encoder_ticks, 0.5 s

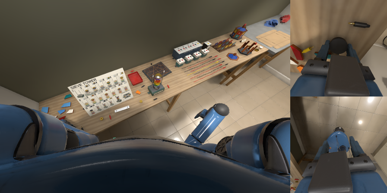R joints 40 -5 119 0 -113 0, 316 -416 99, 0 0 -100, -65 -76 0, 69. L joints 71 10 87 0 -96 -127, 214 610 20, 0 0 -100, -83 -56 0, 57. Torso joints 772. Base. Camera 96 3 840, 48 2 -87, 5 -100 0
2505,1987,3397,2047,759,2047,69,2859,2157,3037,2048,952,602,57,772,0,0,2048

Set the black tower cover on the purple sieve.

2506,1988,3395,2047,760,2046,69,2832,2132,3137,2048,878,620,47,772,0,0,2048
